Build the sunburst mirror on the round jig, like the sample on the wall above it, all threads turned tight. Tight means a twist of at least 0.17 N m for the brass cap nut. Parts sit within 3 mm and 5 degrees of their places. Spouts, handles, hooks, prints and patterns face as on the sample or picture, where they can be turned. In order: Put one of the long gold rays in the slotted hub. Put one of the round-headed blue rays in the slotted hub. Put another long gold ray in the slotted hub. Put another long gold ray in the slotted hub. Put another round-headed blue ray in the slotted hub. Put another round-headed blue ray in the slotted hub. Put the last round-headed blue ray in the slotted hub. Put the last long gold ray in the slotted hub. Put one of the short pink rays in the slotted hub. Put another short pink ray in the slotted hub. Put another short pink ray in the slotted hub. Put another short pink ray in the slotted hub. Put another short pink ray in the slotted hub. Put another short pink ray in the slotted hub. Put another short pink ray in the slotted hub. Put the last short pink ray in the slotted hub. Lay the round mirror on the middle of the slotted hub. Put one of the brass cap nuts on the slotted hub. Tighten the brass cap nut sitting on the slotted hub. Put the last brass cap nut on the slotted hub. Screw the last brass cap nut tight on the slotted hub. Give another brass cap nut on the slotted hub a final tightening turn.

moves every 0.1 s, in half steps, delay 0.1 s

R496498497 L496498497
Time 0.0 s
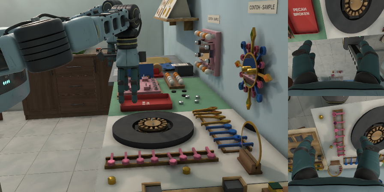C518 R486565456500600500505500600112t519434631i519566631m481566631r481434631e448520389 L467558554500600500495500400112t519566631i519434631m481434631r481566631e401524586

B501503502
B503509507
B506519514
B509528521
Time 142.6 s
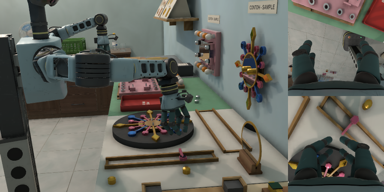C518 R525609475514597481417501444017t518484631i519517631m481516631r481484631e461543434 L439571662500600500533500406112t519566631i519434631m481434631r481566631e366538666

R505522398498596501500
R504522419498576501500
R501518439498556501500
R500512462498534501500
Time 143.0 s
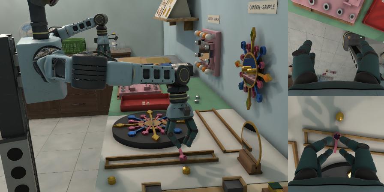C518 R526613460502597477401500489017t518484631i519517631m481516631r481484631e460544433 L439571662500600500533500406112t519566631i519434631m481434631r481566631e366538666

hold
R498502494497506499500
hold
R498500501
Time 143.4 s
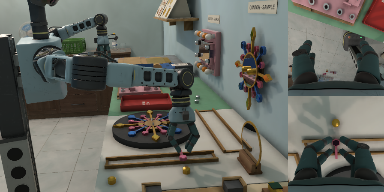C518 R526614458501597476400500496017t518484631i519517631m481516631r481484631e460544433 L439571662500600500533500406112t519566631i519434631m481434631r481566631e366538666

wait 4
R498498501
hold
hold
R498510501500498500500
R496522501
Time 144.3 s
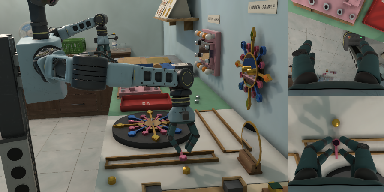C518 R526614458501597476400500496017t518484631i519517631m481516631r481484631e460544434 L439571662500600500533500406112t519566631i519434631m481434631r481566631e366538666

R496532501
R498532501500498500500t500505500i500495500m500495500r500506500
R498526501
R498518501t500505500i500495500m500495500
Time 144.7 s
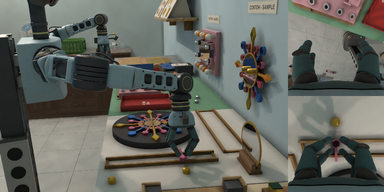C518 R526619458501597475400500495011t518487631i519514631m481514631r481487631e461545434 L439571662500600500533500406112t519566631i519434631m481434631r481566631e366538666

Rt500505500i500495500m500495500r500506500
Rt500505500i500495500m500495500r500506500
Rt500505500i500495500m500499500r500501500
Rt500505500i500495500m500500499
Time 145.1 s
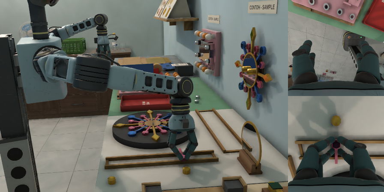C518 R526620458501597475400500495001t518492631i519509631m481511632r481490632e462545434 L439571662500600500533500406112t519566631i519434631m481434631r481566631e366538666

R497488499t500501499i500498499m500496498r500505498
R499474503500498500500t500504498i500494497m500490497r500511496
R500458519502488499500t500507496i500488494m500485494r500517493
R498448540500476500500t500510495i500485492m500482492r500519491
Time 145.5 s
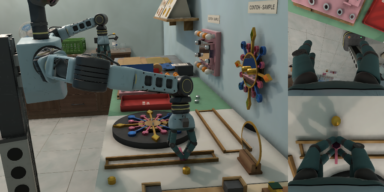C518 R526618458502597476400500494000t518494631i519507631m481511631r481491632e461545434 L439571662500600500533500406112t519566631i519434631m481434631r481566631e366538666

R497444570500458500500
R498442599500442500500
R497458629500426500500
R498476652500414500500e547474548
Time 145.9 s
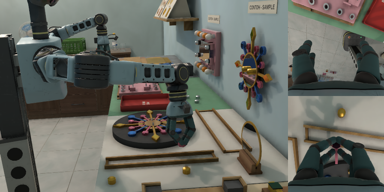C518 R526609470507597477405500470000t518495630i519506630m481510631r481492632e464542437 L439571662500600500533500406112t519566631i519434631m481434631r481566631e366538666

R496498665500406500500t500506497i500490495m500486494r500514493e556474562
R495510669500404500500t500500499i500499499m500494498r500506498
R494520657502410499500
R493524641503420501500i500499499
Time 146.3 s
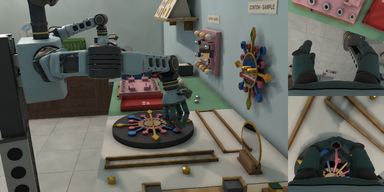C518 R526608497518597483433499426000t518494630i519507630m481511632r481491632e473538448 L439571662500600500533500406112t519566631i519434631m481434631r481566631e366538666

R494524611503436501500t500501500r500507497
R493520584503452501500
R497514549502470499500
R497508524i500498499
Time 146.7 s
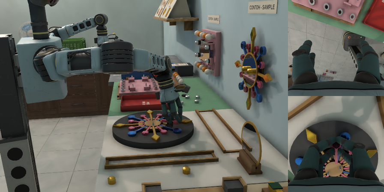C518 R525612517522597491465499406000t518493630i519507630m481511632r481491632e479539456 L439571662500600500533500406112t519566631i519434631m481434631r481566631e366538666

hold
hold
Rt500502499i500497499
hold
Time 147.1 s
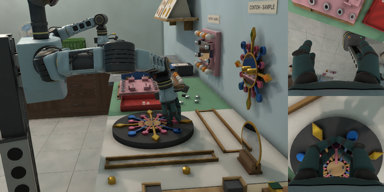C518 R525613518523597492467500406000t518494630i519507630m481511632r481491632e479539457 L439571662500600500533500406112t519566631i519434631m481434631r481566631e366538666

hold
hold
hold
R499498496
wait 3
R497506499
R497512499
